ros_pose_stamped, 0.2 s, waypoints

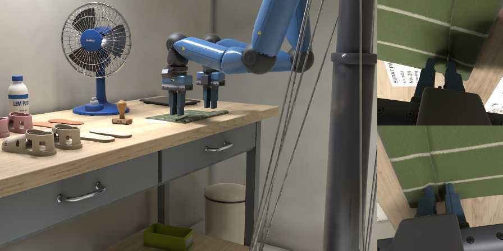R 332 -233 883, 0 0 -100, 87 -48 0, 18. L 436 -45 883, 1 0 -100, -87 49 0, 18. Base. Camera 260 1596 1124, 8 -98 -17, -100 -8 1
right_pose: {position: {x: 0.3317, y: -0.2328, z: 0.8827}, orientation: {x: -0.862, y: -0.508, z: 0.000, w: 0.001}}
right_gripper: {position: 0.0182}
left_pose: {position: {x: 0.4359, y: -0.0451, z: 0.8832}, orientation: {x: -0.506, y: 0.862, z: -0.001, w: 0.002}}
left_gripper: {position: 0.0184}
base: {forward: 0.0000, left: 0.0000, turn_left: 0.000}

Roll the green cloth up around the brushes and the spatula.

right_pose: {position: {x: 0.3638, y: -0.2552, z: 0.9004}, orientation: {x: -0.864, y: -0.504, z: -0.001, w: 0.002}}
right_gripper: {position: 0.0302}
left_pose: {position: {x: 0.4715, y: -0.0612, z: 0.9009}, orientation: {x: -0.506, y: 0.863, z: -0.004, w: 0.001}}
left_gripper: {position: 0.0304}
base: {forward: -0.0003, left: 0.0005, turn_left: 0.000}
